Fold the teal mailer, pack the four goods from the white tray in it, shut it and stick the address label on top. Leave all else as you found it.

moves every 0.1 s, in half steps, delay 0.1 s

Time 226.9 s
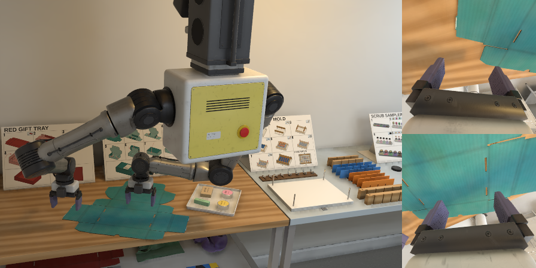C520 R450725647501600500599499488094e533681650 L379724632500600500599500488087e380638560

R482558504e476482520 L520558495500502500460
R494534501e492494506 L505534498500500500460
R497510499 L502510499500500500460
R498500501501500502500 L498500501500500500460
L498500501500500500460
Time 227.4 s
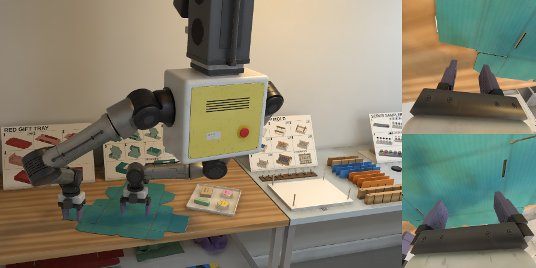C520 R446735648500600500599500488094e526677654 L383735631500600500599500487038e383645562

L501500502500500500463
hold
hold
hold
hold
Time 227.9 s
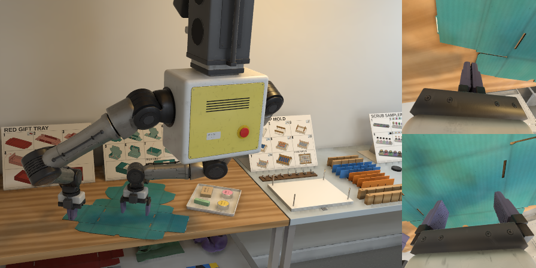C520 R446735648500600500599500488094e527677655 L384735631500600500599500487000e383645562

R499522498 L501512497
R499544498e490494498 L501526497
R501542497e489492505 L503532497
R501528502e492494506 L502528499500498500500
R499522498e494496505 L499526498
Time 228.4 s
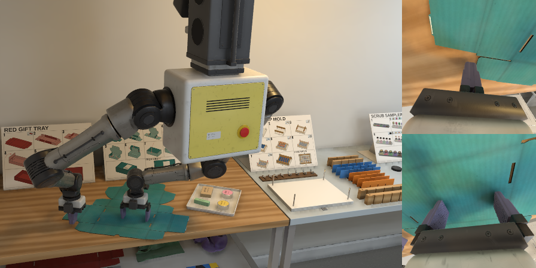C520 R446743647500600500599500488094e524676655 L384740631500600500599500488000e385648563

R502520499e494494505 L501522497
L509512496
R502520499 L515502495
L515496495500500491500
L512486497498500481500
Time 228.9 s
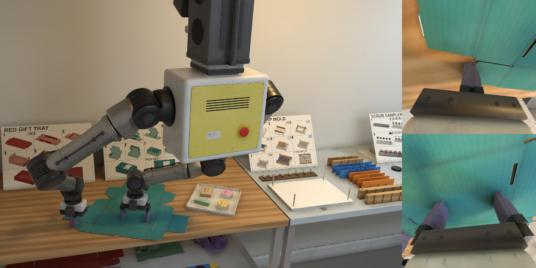C520 R446743647500600500599500488094e524675656 L385743631502600500599498488000e386649563

L514476496496500471500
L518468496494500463500
L524466495495502460500
L531466495495502460500
L539468493495500465500
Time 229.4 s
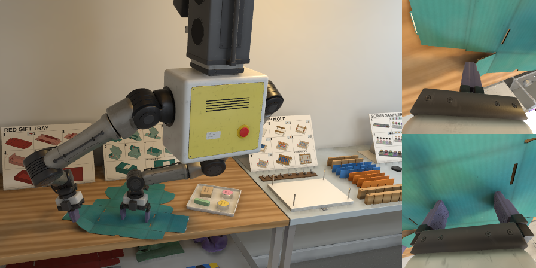C520 R446743647500600500599500488094e524675656 L388735630529596497595471488000e384647564

L543474493496500471500
L547482492495500476500
L549488493498500481500
L551496492499500489500
L551504492
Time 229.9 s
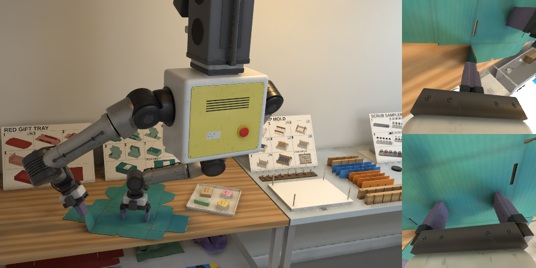C520 R446743647500600500599500488094e524675656 L400729629549587494586451489000e384646562

L548504494500500500500
L545506493500500504500
L545520493502500508500
L541536492501500511500
L531542495501500513500
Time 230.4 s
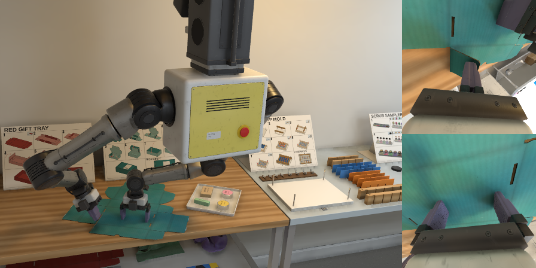C520 R446743647500600500599500488094e524675656 L412734627544589495589455489000e386649560

L523540498502500514500
L514534496502500514500
L510526498501500513500
L504514498
hold
